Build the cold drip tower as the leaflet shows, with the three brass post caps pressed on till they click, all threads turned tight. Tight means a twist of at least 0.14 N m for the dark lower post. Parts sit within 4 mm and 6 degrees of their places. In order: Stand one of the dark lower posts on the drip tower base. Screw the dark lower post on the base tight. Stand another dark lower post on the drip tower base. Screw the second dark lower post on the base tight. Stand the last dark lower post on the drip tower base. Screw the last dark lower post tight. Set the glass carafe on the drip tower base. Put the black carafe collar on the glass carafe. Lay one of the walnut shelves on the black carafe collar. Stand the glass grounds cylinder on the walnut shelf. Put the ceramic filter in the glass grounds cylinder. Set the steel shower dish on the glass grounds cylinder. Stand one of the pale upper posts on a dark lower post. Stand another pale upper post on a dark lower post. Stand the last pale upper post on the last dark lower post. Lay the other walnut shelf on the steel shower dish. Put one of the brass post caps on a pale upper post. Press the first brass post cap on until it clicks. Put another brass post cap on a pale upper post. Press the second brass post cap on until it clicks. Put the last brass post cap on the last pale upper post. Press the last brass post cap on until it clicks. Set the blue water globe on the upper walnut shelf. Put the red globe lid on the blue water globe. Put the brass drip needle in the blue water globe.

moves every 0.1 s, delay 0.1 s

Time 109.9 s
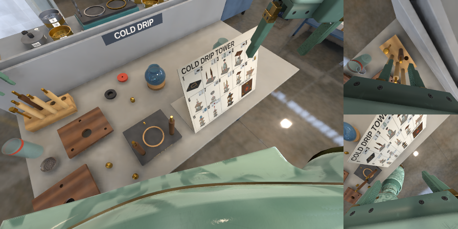C561 R556551318499600500600500508110e620521295 L346598331500600500525500597040e377531267

hold
L500501500
L501508500
L501517500
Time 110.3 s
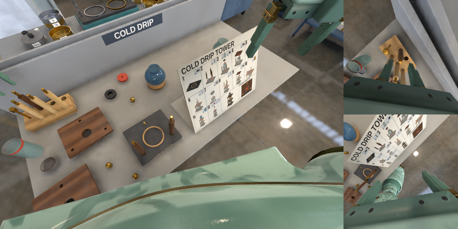C561 R556551318499600500600501508110e620521295 L346600331499600500525500597040e377531267

L501525500501500499500
L500530500
L500532500
L501530499
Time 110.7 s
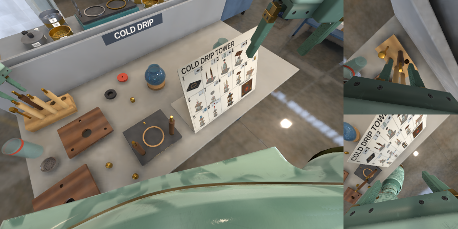C561 R556551318499600500600501508110e620521295 L346612331501600501525499597040e379539269

L500524499
L500516500500500501460
L500508500
hold
